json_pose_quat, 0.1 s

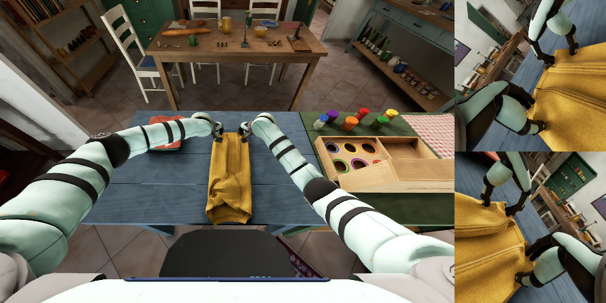R 610 -77 816, 4 0 -100, 92 40 4, 33, tips 13 16 105, 18 61 105, 3 61 105. L 609 51 816, 3 0 -100, -91 41 -3, 33, tips 12 -16 105, 17 -63 106, 4 -61 105. Base. Head 0 50. Camera 124 9 1394, 57 0 -82, 0 -100 1
{"right": {"position": [0.610, -0.077, 0.816], "rotation": [0.015, 0.548, 0.836, 0.012], "gripper": 0.033, "thumb": [0.013, 0.016, 0.105], "index": [0.018, 0.061, 0.105], "middle": [0.003, 0.061, 0.105]}, "left": {"position": [0.609, 0.051, 0.816], "rotation": [0.013, -0.541, 0.841, -0.011], "gripper": 0.033, "thumb": [0.012, -0.016, 0.105], "index": [0.017, -0.063, 0.106], "middle": [0.004, -0.061, 0.105]}, "base": [0.000, 0.000, 0.000], "head": [0.001, 0.872]}

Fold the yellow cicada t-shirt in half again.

{"right": {"position": [0.608, -0.078, 0.813], "gripper": 0.024, "thumb": [0.013, 0.020, 0.105], "index": [0.018, 0.057, 0.105], "middle": [0.003, 0.056, 0.105]}, "left": {"position": [0.608, 0.052, 0.812], "rotation": [0.014, -0.542, 0.840, -0.012], "gripper": 0.023, "thumb": [0.012, -0.021, 0.105], "index": [0.017, -0.056, 0.106], "middle": [0.004, -0.056, 0.105]}, "head": [-0.001, 0.872]}
